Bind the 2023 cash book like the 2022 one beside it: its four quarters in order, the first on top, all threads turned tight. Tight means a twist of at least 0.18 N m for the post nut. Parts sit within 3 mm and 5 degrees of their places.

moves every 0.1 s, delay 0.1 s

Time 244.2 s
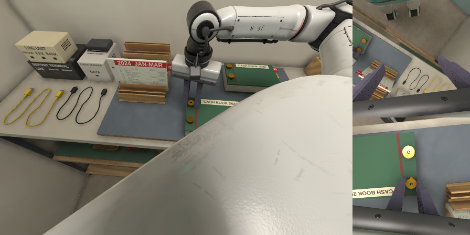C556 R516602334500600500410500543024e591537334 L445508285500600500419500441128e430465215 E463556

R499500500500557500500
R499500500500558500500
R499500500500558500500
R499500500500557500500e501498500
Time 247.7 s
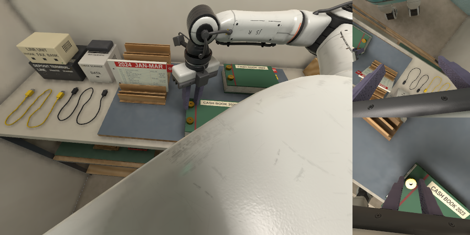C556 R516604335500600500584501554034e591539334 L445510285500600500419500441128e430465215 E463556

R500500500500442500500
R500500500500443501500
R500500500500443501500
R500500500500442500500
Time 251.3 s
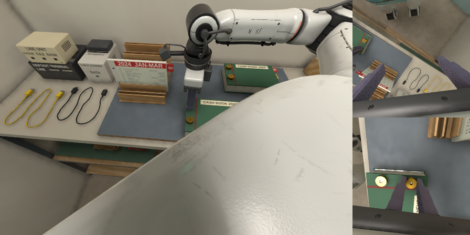C556 R516603334500600500529500596024e590539334 L445509285500600500419500441128e430465215 E463556

R499500500500558500500
R499500500500558501500e500497500
R499500500500557501500
R499500500500557500500
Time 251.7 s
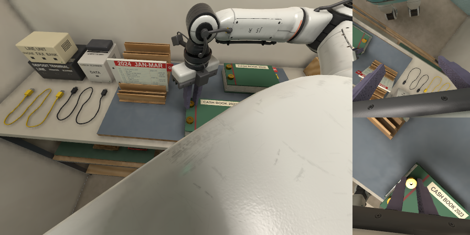C556 R515602334500600500592500538024e590537334 L445509285500600500420500441128e430464215 E463556

R499500500500557500500
R499500500500558500500
R500500500500558500500
R500500500500557500500
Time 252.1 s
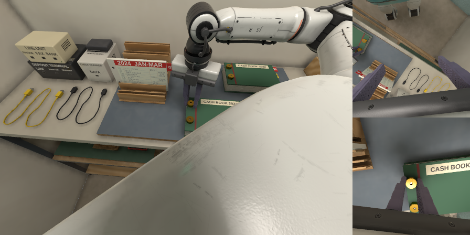C556 R515602334500600500588500453024e591538334 L445508285500600500419500441128e430465215 E463556

R500500500500544500510e499497500
R500500500500521500500
hold
hold
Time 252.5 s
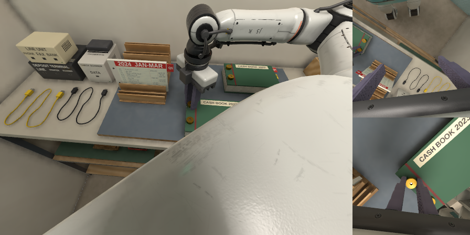C556 R515603334500600500554500416028e591538334 L445509285500600500419500441128e430465215 E463556

R500500500500500500500
hold
R500500500500487500500
R500500500500463500500
R500500500500448500500
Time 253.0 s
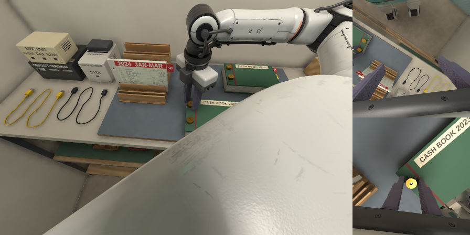C556 R515603334500600500560500420034e591538334 L445509285500600500419500441128e430465215 E463556

R500500500500443500500
R500500500500442500500
R500500500500443500500
R500500500500443500500e502497500
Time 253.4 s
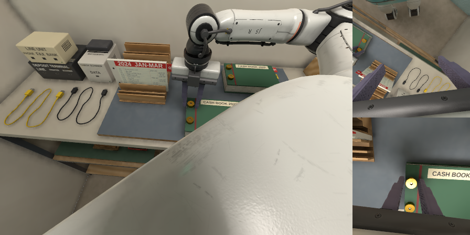C556 R515603334500600500600500492034e591539334 L445509285500600500419500441128e430465215 E463556

R500500500500442501500
R500500500500443501500
R500501500500443500500
R500500500500442500500
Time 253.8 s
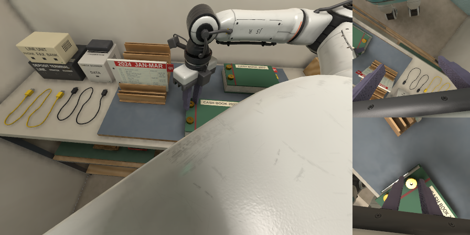C556 R515603334500600500570500571034e591539334 L445509285500600500419500441128e430465215 E463556

R500500500500442500500e501498500
R500500500500443500500
R500500500500443500500
R500500500500443500500
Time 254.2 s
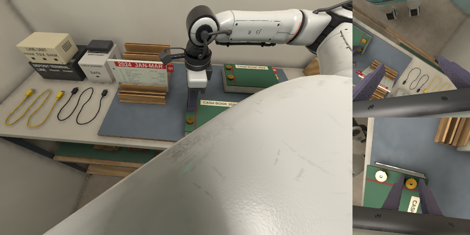C556 R515604334500600500490500599034e591539334 L445510285500600500419500441128e430465215 E463556

R500500500500443501500
R500500500500442500500e502498500
R500500500500442500500
R499500500500443500500
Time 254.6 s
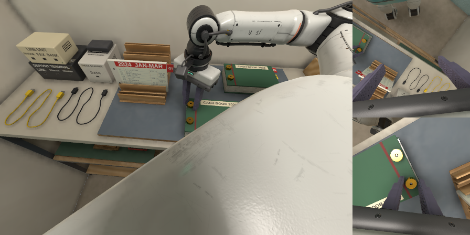C556 R516604334500600500417500555034e591539334 L445510285500600500420500441128e430465215 E463556

R500500500500443500500
R500500500500443500500
R500500500500443500500e499497501
R500500500500442500500
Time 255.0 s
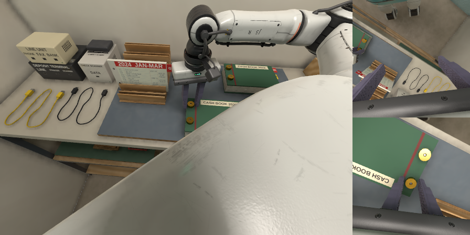C556 R515604334500600500404500471034e591539334 L445510285500600500419500441128e430465215 E463556

R500499500500442500500
R501500500500456500466
R500500500500479500500
R500500500
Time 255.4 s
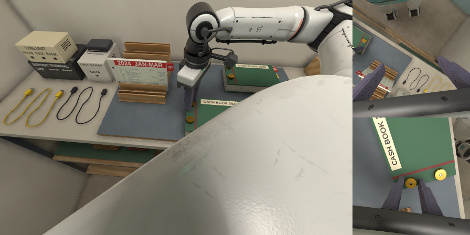C556 R515603334500600500454500411034e591538334 L445509285500600500419500441128e430465215 E463556

hold
hold
hold
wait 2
R500500500500525500500
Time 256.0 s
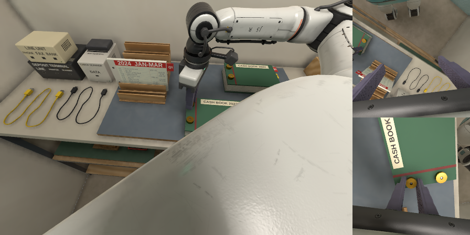C556 R515603334500600500458500409025e591538334 L445509285500600500419500441128e430465215 E463556

R500500500500549500500
R500500500500556500500e500497500
R500500500500557500500
R500500500500558500500
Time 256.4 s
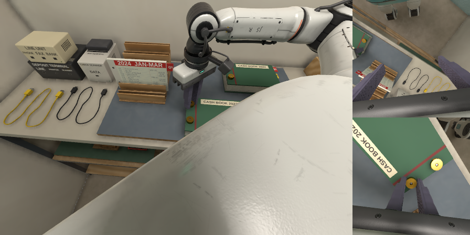C556 R515603334500600500415500447025e591537334 L445509285500600500419500441128e430465215 E463556

R500500500500558500500
R500500499500557500500
R500500499500557500500
R499500500500558500500
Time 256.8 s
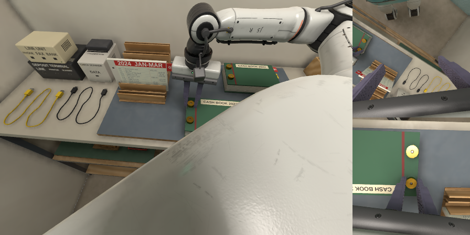C556 R516603334500600500405500532025e591538334 L445509285500600500419500441128e430465215 E463556

R499500500500558500500e498497501
R499500500499557500500
R499500500499557500500
R499500500500558500500
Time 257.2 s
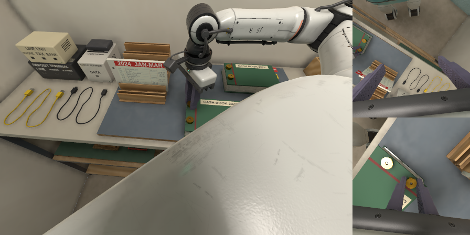C556 R515603334500600500464500593025e591538334 L445509285500600500419500441128e430465215 E463556

R499501500500558500500
R499501500500557500500
R499501500500557500500e501499500
R499501500500557500500
